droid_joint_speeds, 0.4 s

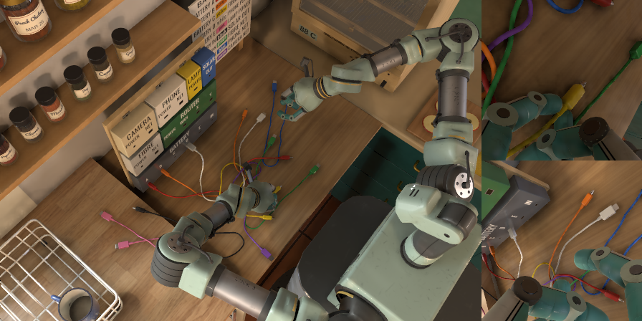R joints 122 61 -125 127 -127 53 37, 521 -238 190, 58 28 -76, -69 -33 -64, 32, tips 0 28 102, 19 11 146, -19 11 147. L joints 95 19 -125 109 -91 22 -22, 402 -70 17, -9 -62 -78, -11 -77 62, 15, tips 0 -28 101, 9 -4 145, -8 -3 146. Torso joints 381. Base. Camera 148 435 1333, 27 -36 -89, -77 -64 2

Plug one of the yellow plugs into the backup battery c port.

[-0.01, 0.00, 0.00, 0.00, -0.01, -0.01, 0.01, 0.78, 0.000, 0.000, 0.000, 0.000, 0.000, 0.000, 0.000, 0.000, 0.000, 0.23, -0.08, -0.02, -0.02, -0.22, -0.10, 0.74, 1.00, 0.000, 0.000, 0.000, 0.000, 0.000, 0.000, 0.000, 0.000, 0.000, 0.003, 0.000, 0.000, 0.000]
